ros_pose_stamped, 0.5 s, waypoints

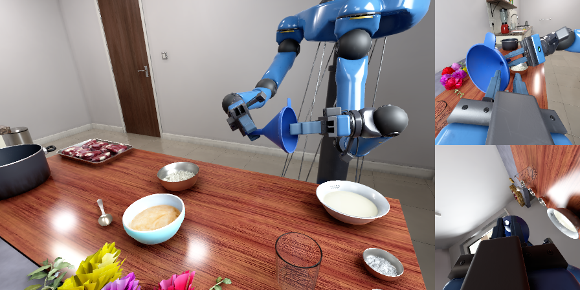R 590 427 219, 10 98 -16, -43 -10 -90, 16. L 493 471 227, 90 -43 -8, -44 -86 -26, 29. Camera 835 966 422, -24 -90 -37, -96 28 -6
right_pose: {position: {x: 0.5899, y: 0.4269, z: 0.2187}, orientation: {x: -0.734, y: 0.201, z: 0.107, w: 0.640}}
right_gripper: {position: 0.0165}
left_pose: {position: {x: 0.4926, y: 0.4709, z: 0.2273}, orientation: {x: 0.689, y: -0.256, z: 0.675, w: 0.061}}
left_gripper: {position: 0.0292}

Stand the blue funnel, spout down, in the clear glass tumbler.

right_pose: {position: {x: 0.5902, y: 0.4271, z: 0.2189}, orientation: {x: -0.734, y: 0.199, z: 0.106, w: 0.641}}
right_gripper: {position: 0.0110}
left_pose: {position: {x: 0.4926, y: 0.4709, z: 0.2273}, orientation: {x: 0.689, y: -0.256, z: 0.676, w: 0.060}}
left_gripper: {position: 0.0002}
